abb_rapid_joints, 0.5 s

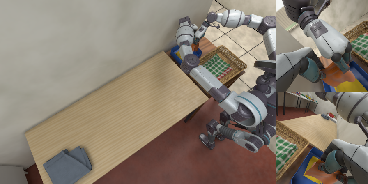R joints 129 42 -100 83 127 -63 -58, 799 -130 175, 0 0 -100, 0 100 0, 0, tips 21 47 154, 28 67 155, 9 66 156. L joints 125 9 -96 51 126 -65 -56, 891 -132 178, 0 1 -100, 1 100 1, 0, tips 22 -46 154, 28 -66 155, 3 -61 154. Torso joints 379. Base. Camera 144 966 1500, 37 -22 -90, -57 -82 -4
T_ROB_R: MoveAbsJ [128.8,41.7,-99.9,82.8,127.1,-63.4,-57.9], vmax, fine, tool0;
T_ROB_R: g_MoveTo 0.0;
T_ROB_R: Set_thumb [21.2,47.2,154.3];
T_ROB_R: Set_index [28.1,67.1,155.0];
T_ROB_R: Set_middle [9.0,66.1,155.9];
T_ROB_L: MoveAbsJ [125.4,9.0,-96.1,51.1,126.1,-65.1,-55.8], vmax, fine, tool0;
T_ROB_L: g_MoveTo 0.0;
T_ROB_L: Set_thumb [21.5,-46.4,153.7];
T_ROB_L: Set_index [28.4,-66.2,154.8];
T_ROB_L: Set_middle [3.2,-60.8,154.4];
Set_torso [378.8];
Set_base [0.0,0.0,0.0];

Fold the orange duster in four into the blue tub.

T_ROB_R: MoveAbsJ [128.4,42.6,-100.0,82.5,127.2,-63.8,-59.2], vmax, fine, tool0;
T_ROB_R: Set_thumb [26.5,87.9,135.5];
T_ROB_R: Set_index [29.0,42.0,143.4];
T_ROB_R: Set_middle [7.3,50.5,147.5];
T_ROB_L: MoveAbsJ [124.9,7.5,-96.2,50.0,125.9,-64.5,-55.7], vmax, fine, tool0;
T_ROB_L: Set_thumb [26.3,-84.1,136.5];
T_ROB_L: Set_index [28.7,-42.0,143.5];
T_ROB_L: Set_middle [7.4,-48.3,148.3];
Set_base [0.1,-0.1,0.0];
